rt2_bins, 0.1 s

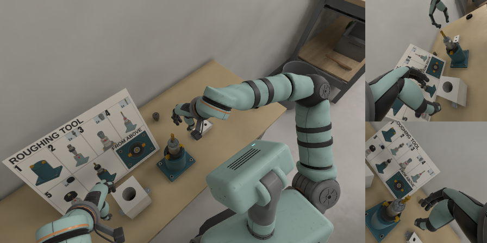R 467 61 249, 0 0 -100, 91 42 0, 28, tips 13 19 105, 20 59 106, 6 59 105. L 335 338 246, 0 0 -100, -95 31 0, 52, tips 13 -7 104, 20 -71 105, 6 -71 106. Camera 133 205 816, 51 -21 -83, -43 -90 -3

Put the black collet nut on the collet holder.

0 132 111 120 128 128 125 74 128 125 128 128 131 128 128 131 128 128 128 128 128 128 128 91 128 128 128 128 128 128 128 128 128
